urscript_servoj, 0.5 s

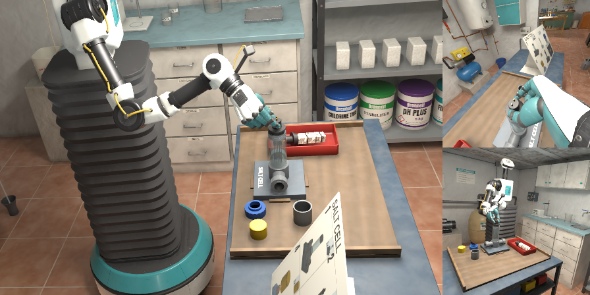R joints 18 27 99 -10 -78 101, 547 -474 225, 67 3 -74, 6 -100 0, 10, tips 14 29 124, 15 64 125, 7 45 63, -10 43 56, -22 42 51. Torso joints 436. Base. Camera 439 -1656 949, -3 83 -56, 99 -2 -10
servoj([0.3068, 0.4767, 1.7365, -0.1810, -1.3582, 1.7633])
rq_move(228)
set_thumb([0.014, 0.029, 0.124])
set_index([0.015, 0.064, 0.125])
set_middle([0.007, 0.045, 0.063])
set_ring([-0.010, 0.043, 0.056])
set_little([-0.022, 0.042, 0.051])
set_torso([0.436])
set_base([0.000, 0.000, 0.0000])

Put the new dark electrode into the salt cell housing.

servoj([0.2924, 0.4723, 1.7256, -0.1878, -1.3378, 1.7728])
rq_move(255)
set_thumb([0.016, 0.045, 0.119])
set_index([0.018, 0.049, 0.121])
set_little([-0.021, 0.041, 0.052])
set_base([0.000, 0.000, 0.0001])
